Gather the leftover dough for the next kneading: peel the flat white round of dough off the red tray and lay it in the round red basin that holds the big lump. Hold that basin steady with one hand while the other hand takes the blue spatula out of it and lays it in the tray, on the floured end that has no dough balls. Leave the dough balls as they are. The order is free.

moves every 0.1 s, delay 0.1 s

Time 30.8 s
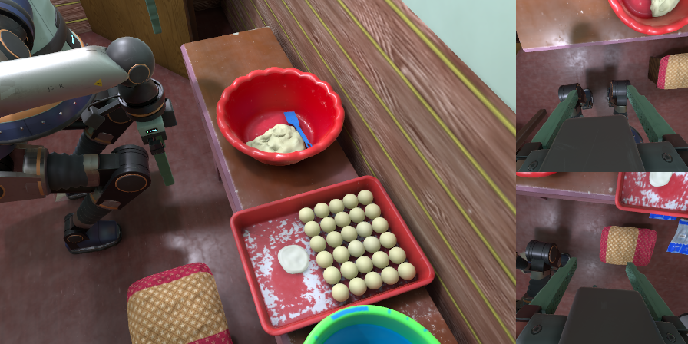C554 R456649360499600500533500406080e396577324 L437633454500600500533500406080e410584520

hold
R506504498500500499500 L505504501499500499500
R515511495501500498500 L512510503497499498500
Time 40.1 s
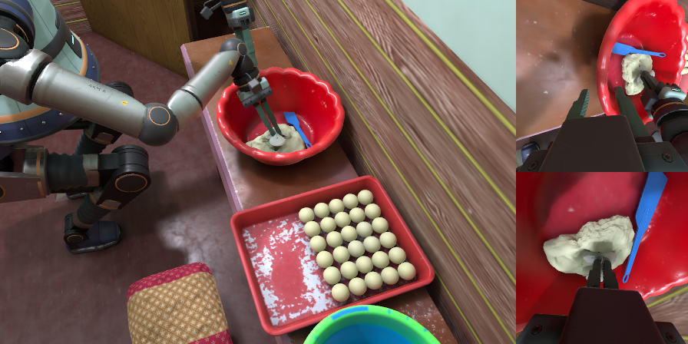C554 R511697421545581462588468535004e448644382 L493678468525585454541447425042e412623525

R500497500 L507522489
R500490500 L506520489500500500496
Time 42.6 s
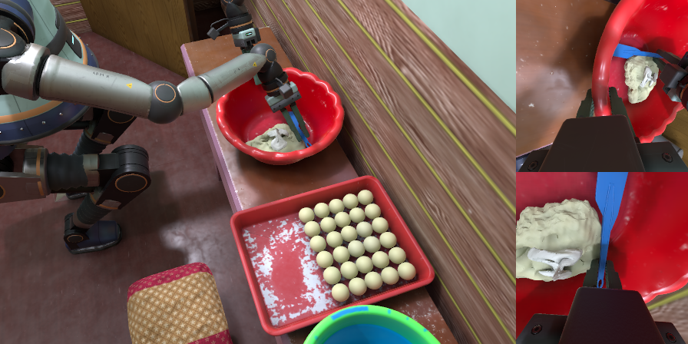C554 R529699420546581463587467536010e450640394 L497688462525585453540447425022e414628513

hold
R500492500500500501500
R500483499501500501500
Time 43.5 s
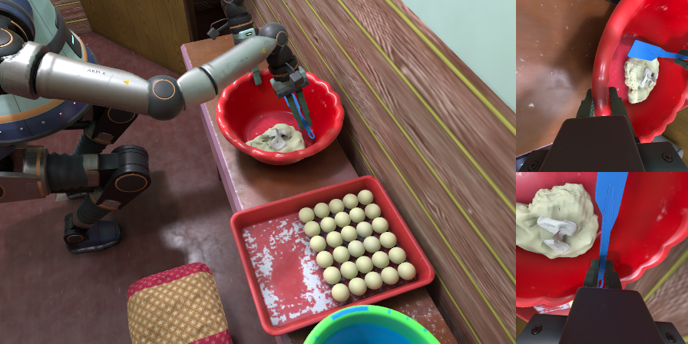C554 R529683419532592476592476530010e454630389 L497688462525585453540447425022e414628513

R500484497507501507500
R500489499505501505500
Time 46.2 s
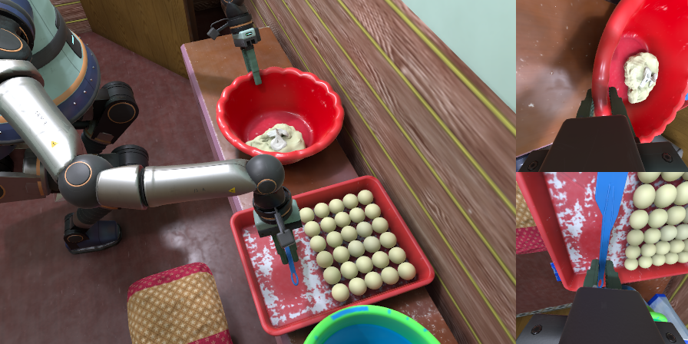C554 R516693326522595478597483519010e432631337 L497688462525585453540447426022e414628513

R499534492
R500527495
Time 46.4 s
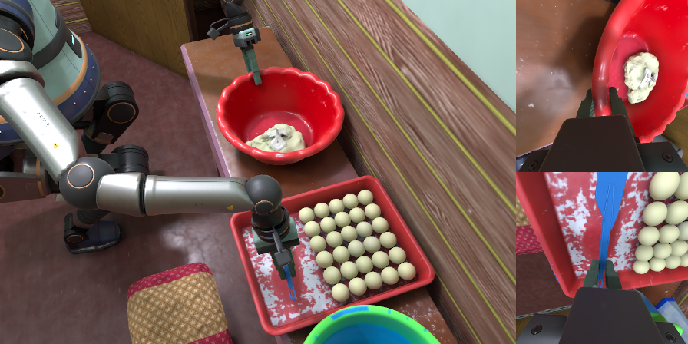C554 R516701324522595478597483519010e432632338 L497688462525585453540447426022e414628514

R499521498
R500514499
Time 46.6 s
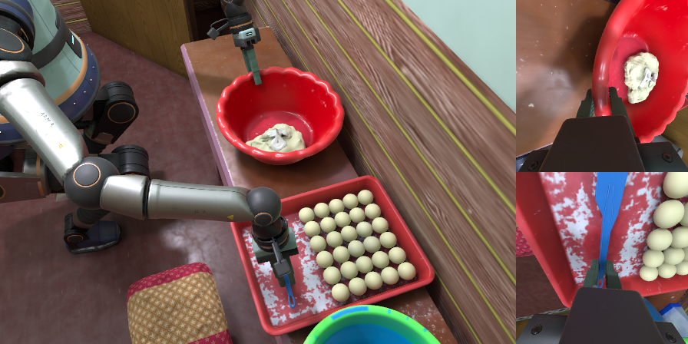C554 R515705323522595478597482519010e433633339 L497688462525585453540447426022e414628514

R500508500
hold
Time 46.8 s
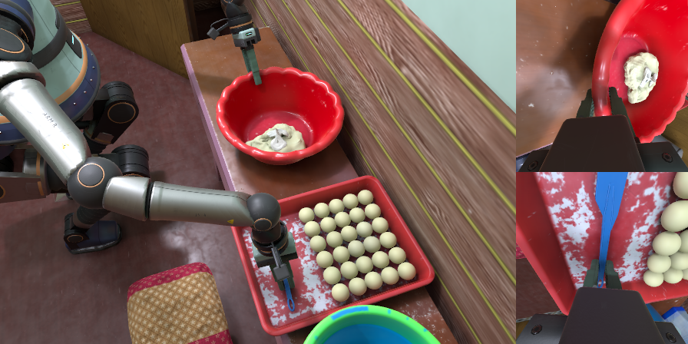C554 R515709323522595478597482519010e433635340 L497688462525585453540447426022e414628514

hold
R500501500500500500524 L500501500501500500528
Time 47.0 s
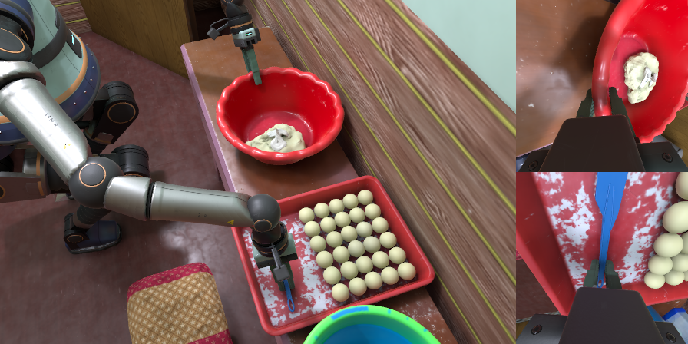C554 R515709323522595478597482519010e433635340 L497688462525585453540447426022e414628513

hold
R499501500 L500501500
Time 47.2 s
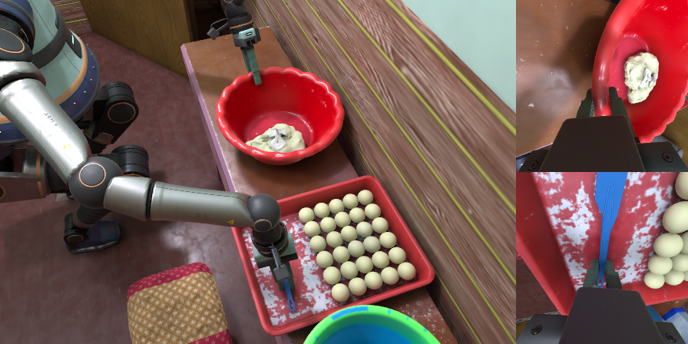C554 R516709323522595478596482519015e433635340 L497688462525585454540447425024e414628513

hold
hold
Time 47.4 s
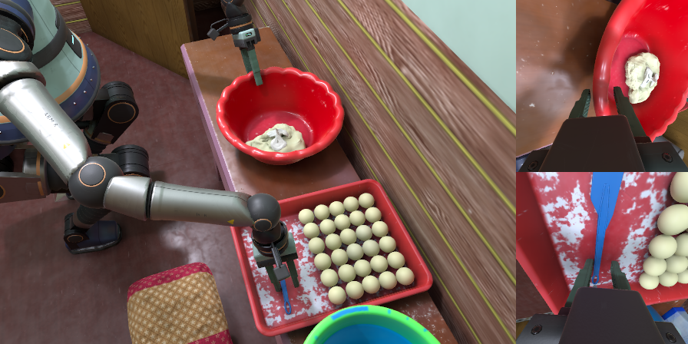C554 R516709323522595478597482519034e433635340 L497688462525585454540448425046e414628513

hold
R499497501 L499495502
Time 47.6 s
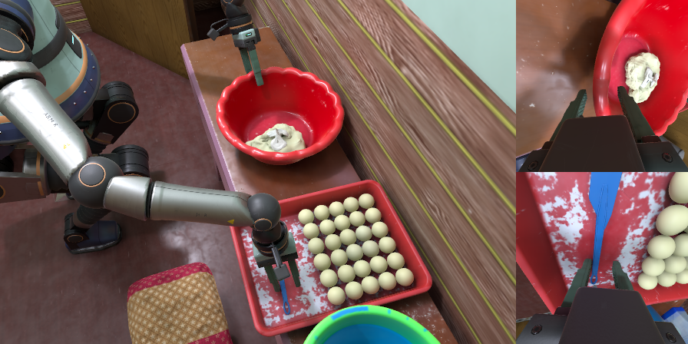C554 R516709323522595478597482519034e433635340 L497688462525585454540448425050e414628513

R498488501 L497487507
R496474502 L495476512
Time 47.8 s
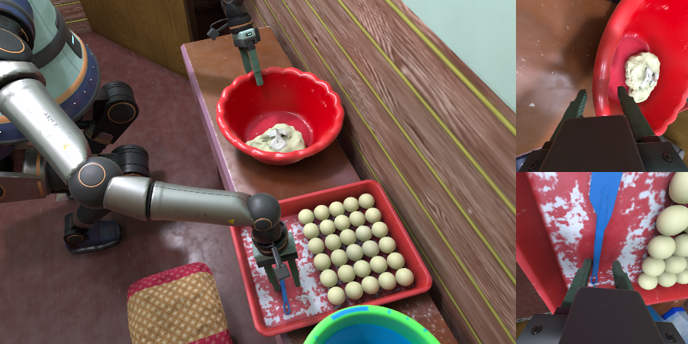C554 R515708323522595478597483519034e432634339 L496687463525585454540448425050e414627516

R493462504 L492465513
R489457506 L493458512e498478522
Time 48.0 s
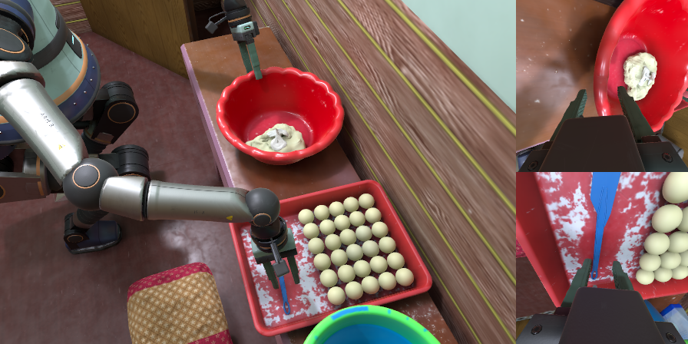C554 R515703323522595478597482519034e431632337 L495683465525585454540448425050e414626519

R486458507 L496456508499500501500e500475513
R486466506 L498462504
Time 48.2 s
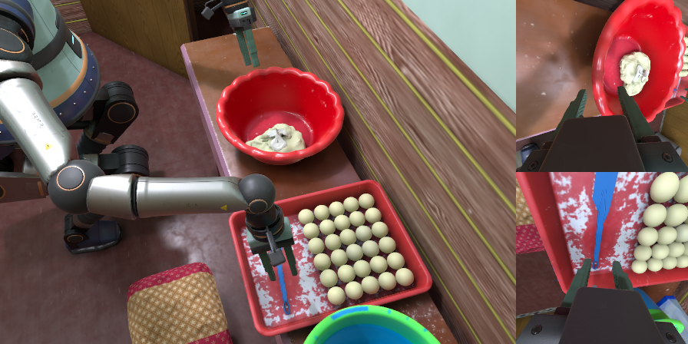C554 R512693325522595477596482519034e428628333 L494674468526585454540448425050e413621524

R489475505 L498471502
R493485503 L499483501
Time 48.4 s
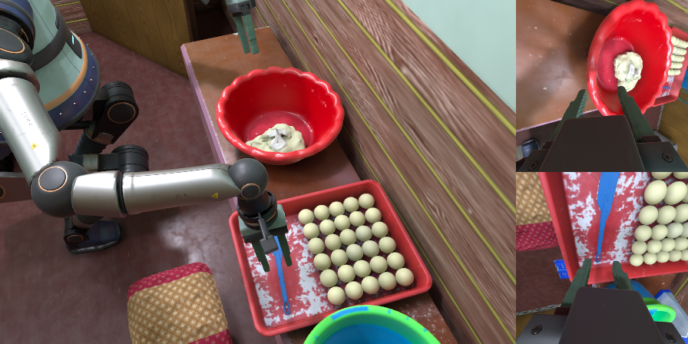C554 R509684326522595477596482519034e424623329 L493664469525585454541447425050e413615526

R497494501
L500499500
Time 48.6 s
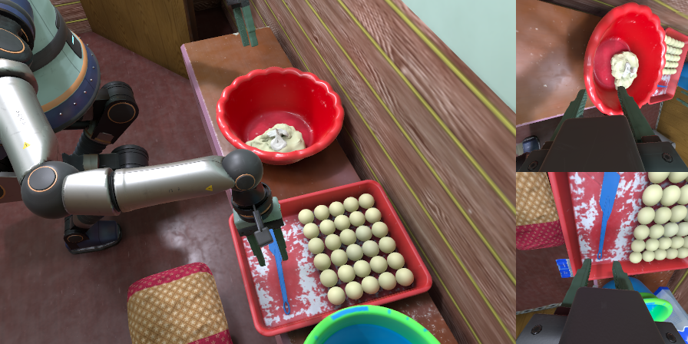C554 R507682327522595478597482519034e424622328 L493661469525585454541447425050e413615526

hold
hold
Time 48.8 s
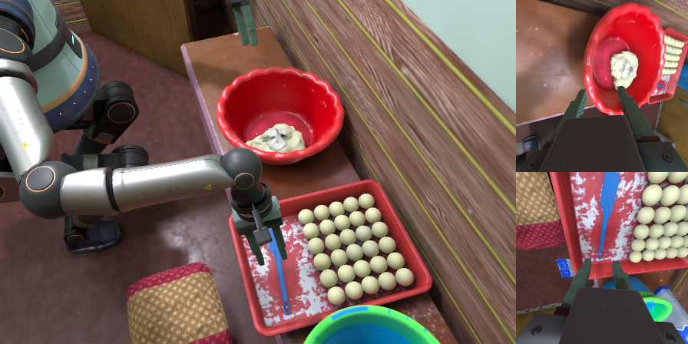C554 R507682327522595478597482519034e424622328 L493661469525585454541447425050e413615526

hold
hold
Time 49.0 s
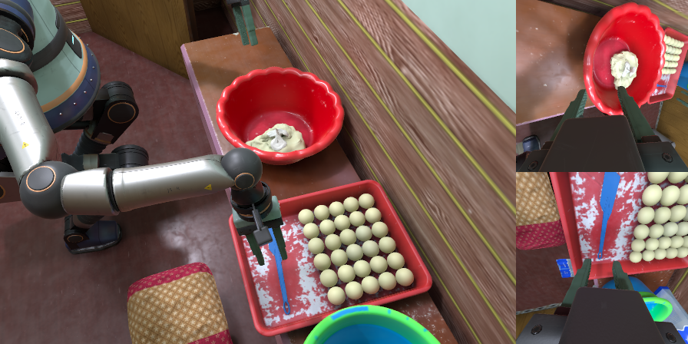C554 R508682327522595478597482519034e424622328 L493660469525585454541447425050e413615526

hold
hold
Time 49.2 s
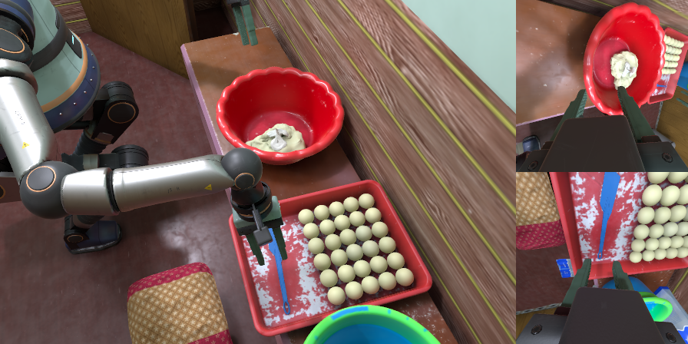C554 R508682327522595478597482519034e424622328 L493660469525585454541447425050e413615526

hold
hold
